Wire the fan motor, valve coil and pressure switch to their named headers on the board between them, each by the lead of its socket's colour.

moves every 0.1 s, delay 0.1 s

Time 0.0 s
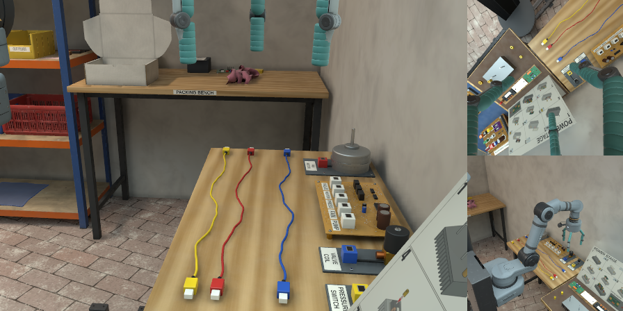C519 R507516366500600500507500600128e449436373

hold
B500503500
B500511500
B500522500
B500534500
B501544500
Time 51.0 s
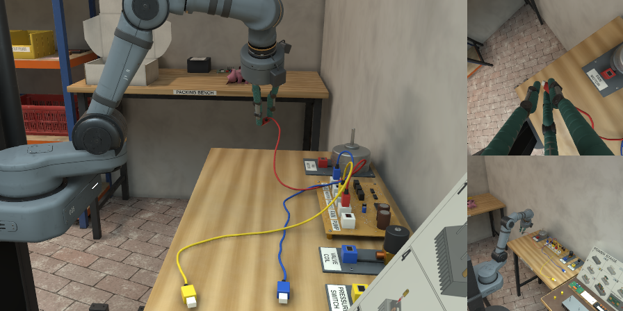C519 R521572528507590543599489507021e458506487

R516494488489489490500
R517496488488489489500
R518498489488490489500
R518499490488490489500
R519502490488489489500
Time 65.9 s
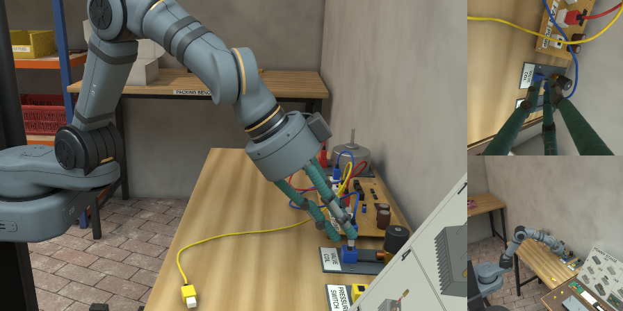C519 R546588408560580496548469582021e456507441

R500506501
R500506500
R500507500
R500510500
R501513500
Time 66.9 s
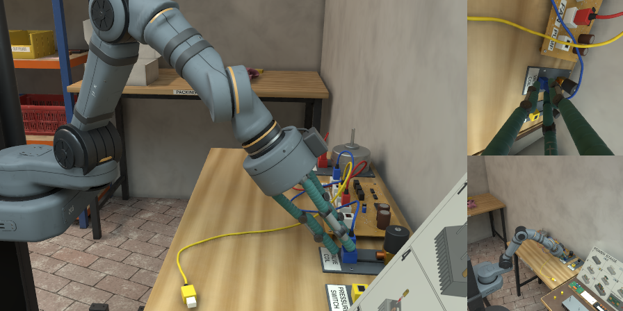C519 R546593408561579495547468582021e458508440

hold
R500509500
R501503500
R500501500
R500499500
hold
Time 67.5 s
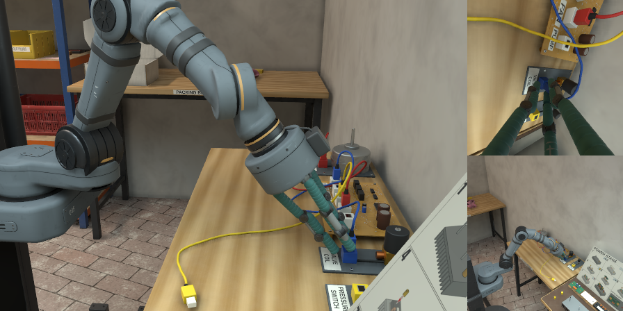C519 R546593408559580496548469582021e458508440

hold
R500499500
hold
R500499500500500500518
hold
hold
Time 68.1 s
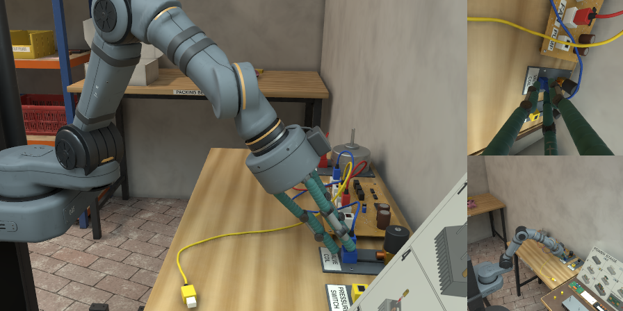C519 R546593408559581496548469582023e458508440

hold
hold
hold
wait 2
R492490501499499500500
R485479501498497502500
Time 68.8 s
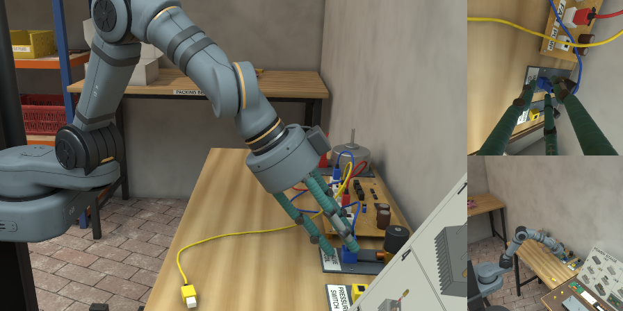C519 R546592408559581496548469582039e456507441

R482475501494493505500
R484477500491489508500
R486479501489488509500
R484479499489488510500
R483479499489488510500
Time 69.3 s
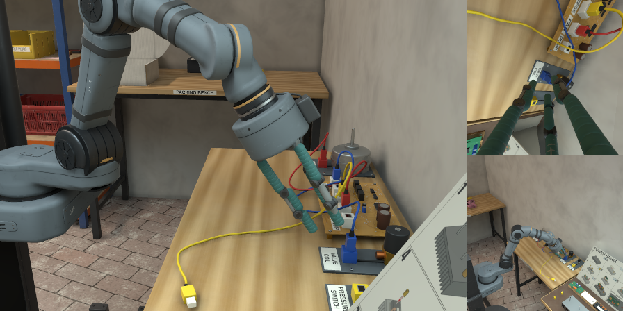C519 R538581408552585493538484591039e451504445

R483480498489488509500
R483480499489488509500
R482480498489488510500
R481482498488488510500
R480483497488488509500
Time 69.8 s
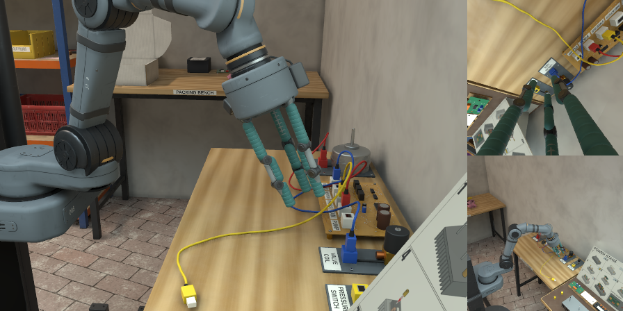C519 R527569407538591484515511598039e447502449

R480484497489488509500
R479485496489488510500
R479487495489488510500
R478489495489488510500
R476491494489489510500
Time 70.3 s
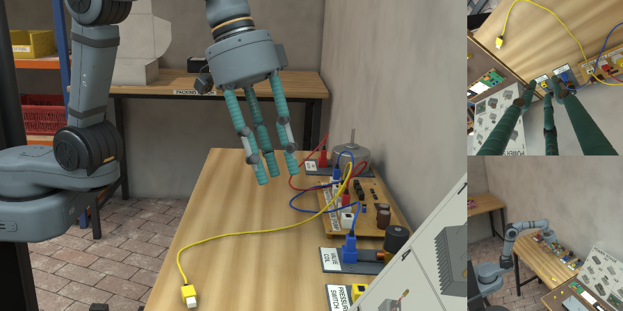C519 R517561405529592473492530595039e443501452

R477493494489489509500
R477496493489488509500
R476498493489488510500
R476501492489489510500
R477504492489489509500
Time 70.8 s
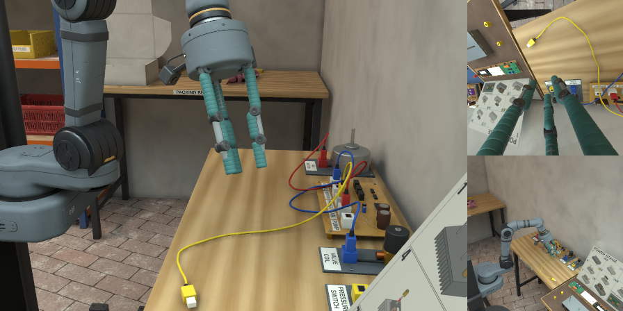C519 R504558402521589459465546582039e435500456

R478507492489489509500
R479510492489488509500
R481513493489488510500
R483516493489489510500
R485518493489489509500
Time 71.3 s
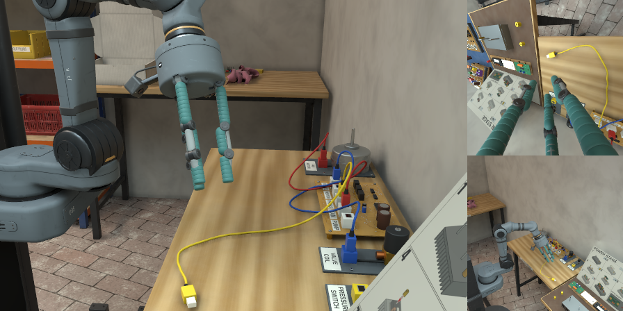C519 R493562397517582445441553560039e425500461

R487520492489489509500
R489521493489489509500
R491523494489489509500
R492524496490489509500
R494524497490489509500
